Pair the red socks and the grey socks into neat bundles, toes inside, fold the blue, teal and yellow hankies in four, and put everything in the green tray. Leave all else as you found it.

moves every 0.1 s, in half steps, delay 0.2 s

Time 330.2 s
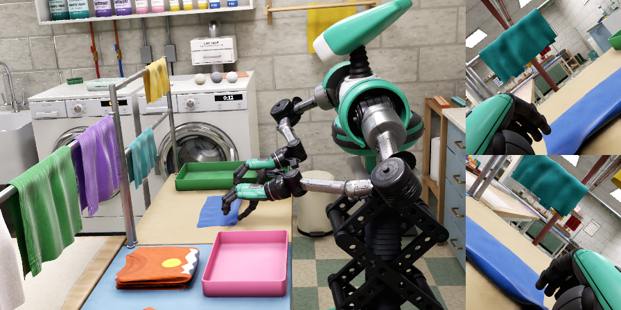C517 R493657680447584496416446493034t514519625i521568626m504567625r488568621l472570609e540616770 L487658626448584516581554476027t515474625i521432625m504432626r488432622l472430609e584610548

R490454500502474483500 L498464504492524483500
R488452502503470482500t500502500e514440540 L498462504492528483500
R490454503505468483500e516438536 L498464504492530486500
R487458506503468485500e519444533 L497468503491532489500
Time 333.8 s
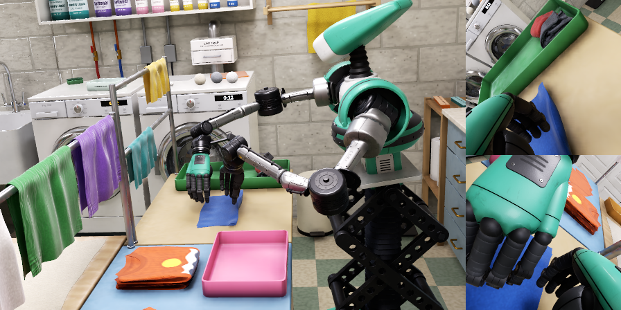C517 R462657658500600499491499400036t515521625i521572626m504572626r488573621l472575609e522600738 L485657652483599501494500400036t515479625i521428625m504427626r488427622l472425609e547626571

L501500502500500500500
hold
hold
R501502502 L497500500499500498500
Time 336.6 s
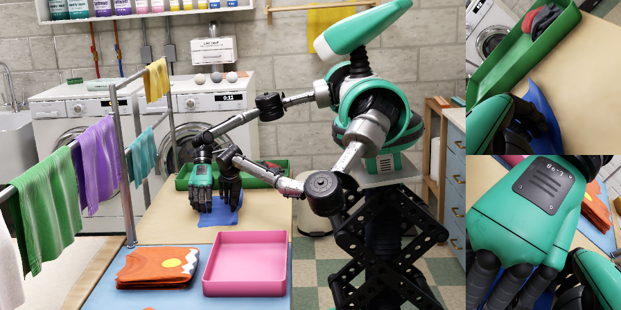C517 R463663656500600500492500400036t515521624i521572626m504573625r488573621l472575609e522603737 L484664654487599501492500400036t515479625i521428625m504427626r488427622l472425609e546628574

Li500499501
Rt500502500m500499500r500499500l500499500 Lt500496500i500501501m500502500r500503500l500502500
Rt500505500i500497501m500496500r500495500l500495500 Lt500493499i500505500m500506499r500506500l500506500
L499504498i500506500m500506500
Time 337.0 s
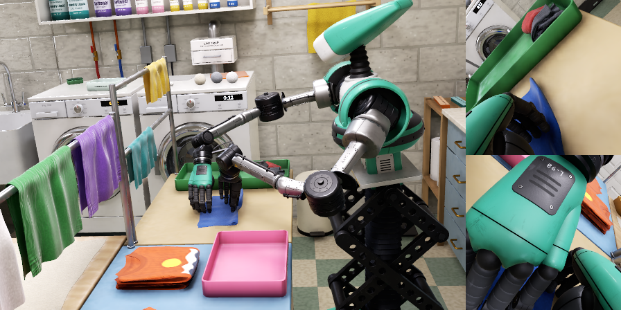C517 R464663656500600500492500400036t515521624i521573625m504572625r488573621l472575609e522603737 L484664654487599501492500400035t515478625i521428626m504428626r488428622l472425609e546628574

Rt500505500i500496500m500496500r500495500l500495500 Lt500495500i500507500m500505500r500506500l500505500
Rt500505500i500494500m500496500r500495500l500495500 Li501506500m500505500r500506500l500505500
Rt500505500i500494500m500496500l500495500 L499504498t500497500i501507499m500505500r500506500l500505500
Rt500505500i500495500m500496500r500495500l500495500 Lt500496500i500507500m500505500r500506499l500505500
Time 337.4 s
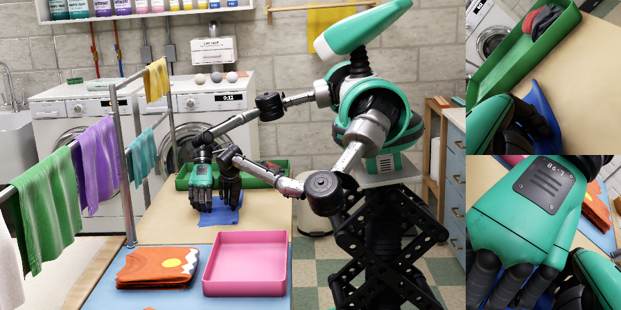C517 R464663656500600500492500400027t515526625i521568625m504567625r488566621l472568609e522603737 L484664654487599501492500400022t515471625i521434626m504435625r488436622l472433609e546628574

Rt500505500i500494500m500496501r500495500l500494500 Lt500495500i500506500m500505500r500506499l500505500
Rt500505500i500494500m500496501r500495500l500494500 Lt500495500i500506500m500505500r500505500l500505500
Rt500506500i500494500m500495500r500495500l500494500 Lt500495500i500508499m500505500r500504500l500505500
Rt500506500i500493500m500494500r500495500l500494500 Lt500494500i500508499m500506500r500505500l500505500
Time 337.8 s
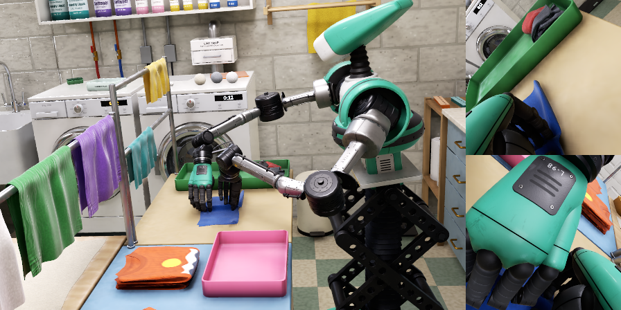C517 R464663656500600500492500400016t515531625i521561626m504562626r488560621l472561609e522603737 L484664654487599501492500400012t515467625i521440626m504442626r488443621l472439609e546628574

Rt500507499i500493499m500494499r500495500l500494500 Lt500493500i500508499m500506500r500505500l500505500
Rt499504499i500492499m500494499r500495500l501494500 Lt501492499i500503499m500506499r500505500l500505500
Ri500493499m500494499r500495500l501494500 Lt501497499m500507499r500505500l501505500
R500506500t499502499i500494499m500495500r500495500 Lt501493498i500504499m501502499l501505500
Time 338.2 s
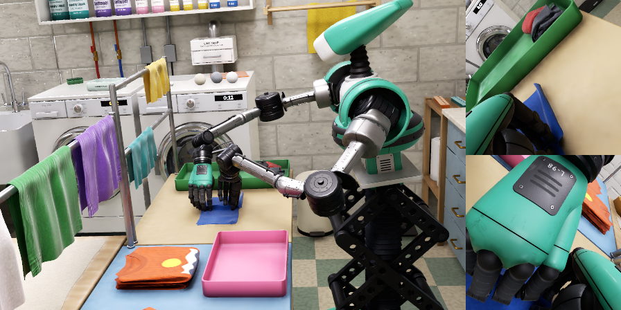C517 R464663656500600500492500400007t516533625i521554626m504556625r488554622l472553610e522603737 L484664654487599501492500400001t514463625i521446626m504448626r488449622l472446609e546628574

Ri500494498m500494500r500495500 Lt502485495i499508498m501503498
Rm500494499 Lt503476492i499512496m501504497
Rt500507498i499498499m500498499 Lt503475490i499513495m500506497l500501500
Rt500516496i499495498m500497498
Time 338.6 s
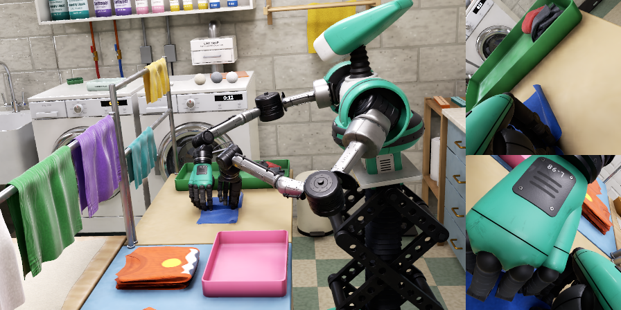C517 R464663656500600500492500400005t516531625i522549625m504552626r487548622l473549610e522603737 L484664654487599501492500400000t514461625i521448626m504448625r488452622l473451609e546628574

Rt501523492i499490496m501495497
Rt501526491i499488495m501494497
hold
hold
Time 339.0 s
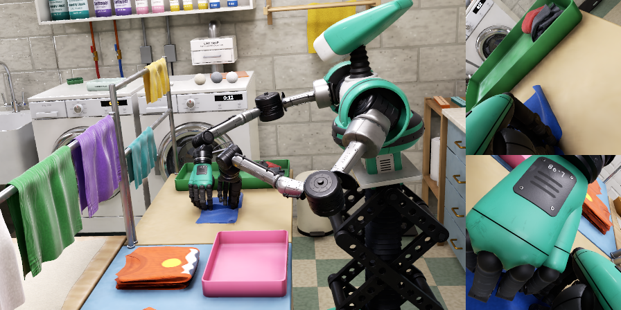C517 R464663656500600500492500400000t517535625i523550625m504550624r487547622l473549610e522603737 L484664654487599501492500400000t514460625i522449626m503447626r488452622l473451609e546628574

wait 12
R500504500e498494501 L500502500
R500502500 L500500500
R500496500 L500496497
R500490500 L500490497
R500484500 L500482500
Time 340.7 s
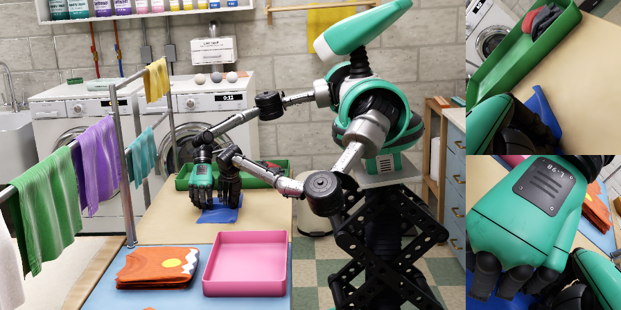C517 R464663656500600500492500400000t518535625i523550625m504550624r487547622l473549610e522602738 L484664654487599501492500400000t514459624i522449626m503447626r488452622l473451609e545628574

R501478502 L501476502
R501474502 L501474502
R500474500m500495498 L500474500t504479491
R500482500 L500482500
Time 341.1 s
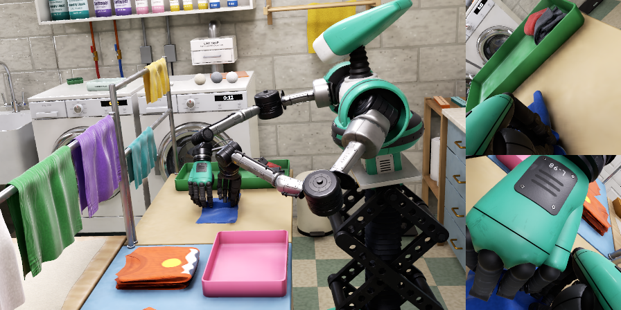C517 R464660656500600500492500400000t518535625i523550625m504550624r487547622l473549610e522600739 L484660654487599501492500400000t514458624i523448626m503447626r488453622l473451609e545627574

hold
Rt500524491
hold
R500498500i496487495
